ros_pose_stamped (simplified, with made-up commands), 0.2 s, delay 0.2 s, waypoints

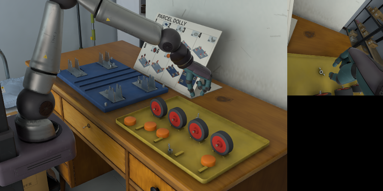R 564 -206 123, 3 3 -100, 88 -47 1, 8, tips 15 30 125, 16 63 125, 6 44 74, -10 40 66, -21 39 59. Base. Camera -258 -977 661, 54 71 -44, 80 -60 0
pose: {position: {x: 0.5643, y: -0.2057, z: 0.1231}, orientation: {x: -0.856, y: -0.516, z: -0.023, w: 0.006}}
gripper: {position: 0.0084}
thumb: {thumb_x: 0.0152, thumb_y: 0.0301, thumb_z: 0.1249}
index: {index_x: 0.0156, index_y: 0.0633, index_z: 0.1250}
middle: {middle_x: 0.0065, middle_y: 0.0438, middle_z: 0.0744}
ring: {ring_x: -0.0098, ring_y: 0.0401, ring_z: 0.0661}
little: {little_x: -0.0209, little_y: 0.0391, little_z: 0.0594}
base: {forward: 0.0000, left: 0.0000, turn_left: 0.000}

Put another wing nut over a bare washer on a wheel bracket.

pose: {position: {x: 0.5653, y: -0.2099, z: 0.1030}, orientation: {x: -0.920, y: -0.382, z: 0.077, w: -0.034}}
thumb: {thumb_x: 0.0154, thumb_y: 0.0301, thumb_z: 0.1249}
index: {index_x: 0.0155, index_y: 0.0636, index_z: 0.1250}
middle: {middle_x: 0.0064, middle_y: 0.0437, middle_z: 0.0740}
ring: {ring_x: -0.0100, ring_y: 0.0401, ring_z: 0.0662}
little: {little_x: -0.0209, little_y: 0.0393, little_z: 0.0590}
base: {forward: -0.0003, left: 0.0002, turn_left: 0.000}
